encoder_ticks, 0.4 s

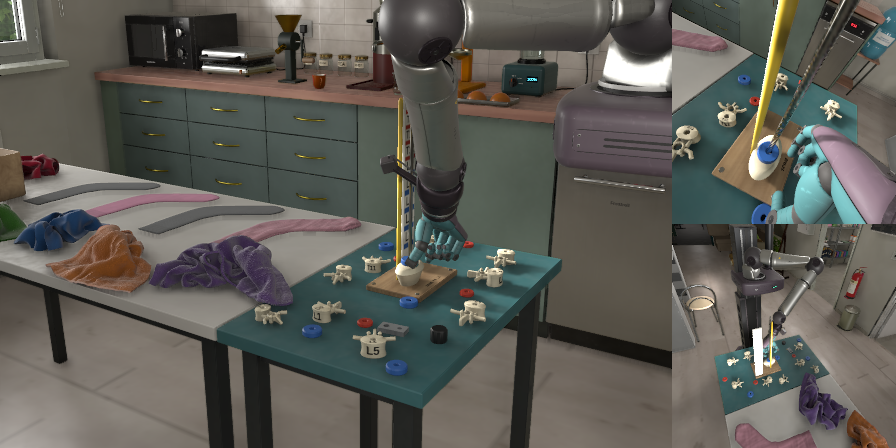R joints -51 90 -41 116 130 17 14, 409 -60 55, 28 14 -95, -7 -98 -17, 30, tips 16 16 107, 16 78 108, 6 44 74, -10 40 66, -21 39 60. Torso joints 789. Base. Camera -64 1127 561, 45 -83 -32, -88 -47 -1
1469,3074,1584,3367,3522,2241,2203,30,16,16,107,16,78,108,6,44,74,-10,40,66,-21,39,60,789,0,0,2048

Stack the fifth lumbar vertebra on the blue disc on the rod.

1713,2863,1891,3335,3433,1943,2331,30,16,16,107,16,78,108,6,44,73,-10,41,65,-21,39,60,790,0,0,2048
